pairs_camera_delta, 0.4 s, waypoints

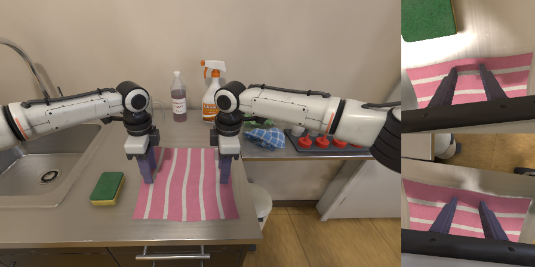R 71 122 580, 0 80 60, 0 60 -80, 49. L -157 122 580, 0 80 60, 0 -60 80, 49. Base. Head 0 37. Camera 1378, 0 -80 -60

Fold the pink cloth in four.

R: position x=+0 y=+5 z=+5 | L: position x=+0 y=+3 z=+2 | base forward=+0 left=+0 turn_left=+0.0
